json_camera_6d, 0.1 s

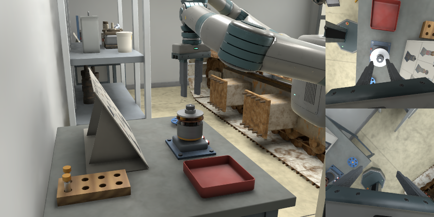R 177 -317 1476, 0 96 29, 60 -24 76, 128. L 97 -56 1047, 1 96 30, -86 16 -49, 46. Base. Camera 470, -1 -95 -30
{"right": {"position": [0.177, -0.317, 1.476], "rotation": [-0.801, -0.173, 0.573, 0.599, -0.238, 0.765], "gripper": 0.128}, "left": {"position": [0.097, -0.056, 1.047], "rotation": [0.516, 0.250, -0.819, -0.857, 0.157, -0.491], "gripper": 0.046}, "base": [0.000, 0.000, 0.000]}

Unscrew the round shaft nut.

{"right": {"position": [0.177, -0.317, 1.476], "rotation": [-0.801, -0.173, 0.573, 0.599, -0.239, 0.765], "gripper": 0.128}, "left": {"position": [0.097, -0.049, 1.048], "rotation": [0.478, 0.256, -0.840, -0.878, 0.146, -0.455], "gripper": 0.046}, "base": [0.000, 0.000, 0.000]}
